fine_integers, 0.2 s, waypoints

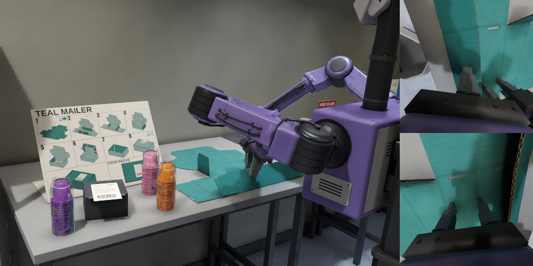R 524 -92 815, 0 0 -100, -100 7 0, 48. L 436 6 852, 29 -2 -96, 88 -38 28, 0. Base. Camera -429 1008 1347, 73 -63 -26, -64 -77 5
52433,-9198,81486,-21454,22946,-39,4842,43561,644,85223,24403,16394,3530,0,0,0,0

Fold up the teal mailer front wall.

52450,-9215,80471,-21499,22936,-43,4917,40496,2413,88125,23547,18515,2371,0,7,0,3
